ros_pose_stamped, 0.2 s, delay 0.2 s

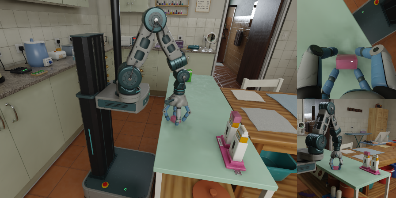R 366 -62 25, 0 0 -100, -18 98 0, 68, tips 0 -44 158, 43 0 157, 0 44 157, -44 0 157. Base. Camera 363 -879 534, -17 88 -44, 98 21 3
pose: {position: {x: 0.3662, y: -0.0622, z: 0.0249}, orientation: {x: 0.089, y: -0.996, z: 0.001, w: 0.001}}
gripper: {position: 0.0684}
thumb: {thumb_x: 0.0000, thumb_y: -0.0435, thumb_z: 0.1577}
index: {index_x: 0.0434, index_y: 0.0000, index_z: 0.1573}
middle: {middle_x: 0.0000, middle_y: 0.0439, middle_z: 0.1571}
ring: {ring_x: -0.0435, ring_y: 0.0000, ring_z: 0.1573}
base: {forward: 0.0000, left: 0.0000, turn_left: 0.000}

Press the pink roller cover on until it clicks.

pose: {position: {x: 0.3660, y: -0.0623, z: 0.0250}, orientation: {x: 0.089, y: -0.996, z: 0.001, w: 0.001}}
gripper: {position: 0.0297}
thumb: {thumb_x: 0.0000, thumb_y: -0.0299, thumb_z: 0.1572}
index: {index_x: 0.0302, index_y: 0.0000, index_z: 0.1574}
middle: {middle_x: 0.0000, middle_y: 0.0293, middle_z: 0.1571}
ring: {ring_x: -0.0330, ring_y: 0.0000, ring_z: 0.1574}
